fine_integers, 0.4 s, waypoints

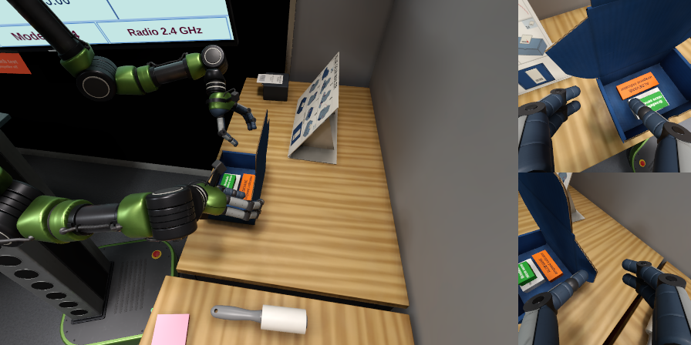R 582 -222 205, 78 25 -58, 48 -83 28, 48, tips 0 -32 145, 12 33 146, -12 33 146. L 611 89 150, 49 -40 -77, -72 -69 -10, 69, tips 0 44 145, 12 -42 146, -12 -42 146. Base. Camera 533 -634 750, 12 67 -73, 98 -18 0
58188,-22183,20474,26236,9022,14370,4788,0,-3223,14486,1151,3269,14624,-1151,3282,14633,61108,8900,15000,25553,-11407,9720,6889,0,4390,14519,1151,-4217,14650,-1152,-4200,14638,0,0,0

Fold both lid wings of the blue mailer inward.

58201,-22152,20467,26196,9055,14360,3728,0,-2904,14565,1152,2895,14660,-1152,2907,14668,67565,12359,19392,21128,-15196,12396,6983,0,4413,14517,1151,-4254,14651,-1152,-4198,14641,32,19,1
